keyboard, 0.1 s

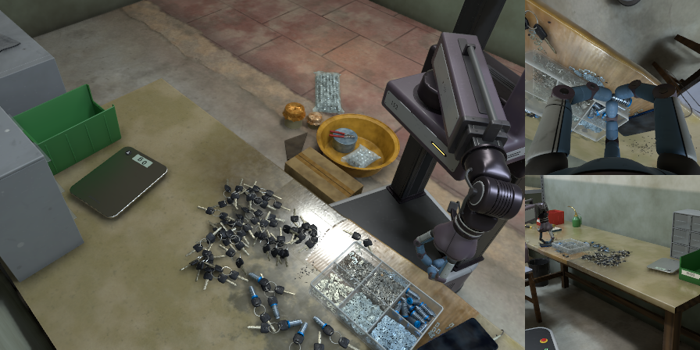R 410 845 518, -18 98 -1, 72 12 -69, 9, tips 0 -10 131, 12 6 132, -12 6 132. Camera 905, 3 73 68, 100 -4 0

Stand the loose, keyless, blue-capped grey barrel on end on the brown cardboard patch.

> r4 i2 q2 j3 x9 middle 1 0 0
